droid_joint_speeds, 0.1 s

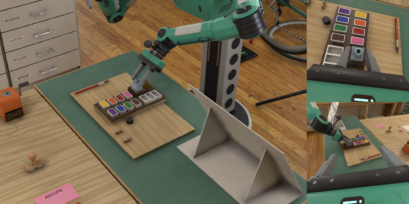R joints 28 28 -7 129 -103 75 -26, 528 -126 1075, 42 86 -31, 91 -37 19, 110. L joints 102 45 -125 124 -149 60 99, 600 188 888, 71 -6 -70, -8 -100 0, 39. Torso joints 590. Camera 1593 1439 1975, -52 -61 -60, -76 65 0

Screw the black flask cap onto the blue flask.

[0.00, 0.00, 0.00, -0.01, 0.00, 0.00, -0.01, 0.00, 0.25, 0.09, 0.17, 0.11, 0.62, 0.17, -0.11, 0.65, 0.000]
